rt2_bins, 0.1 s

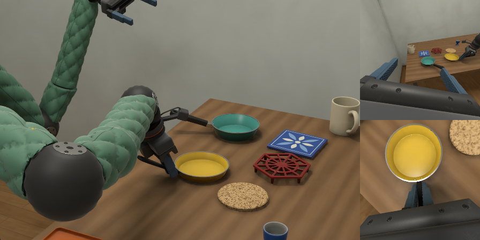R 645 -217 26, 38 10 -92, 24 -97 0, 12. L 672 321 299, 67 -71 -23, -74 -59 -32, 110. Camera 364 -1482 729, 21 89 -40, 97 -23 0

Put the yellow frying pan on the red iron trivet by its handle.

0 128 128 133 128 128 128 255 128 128 128 128 128 128 0
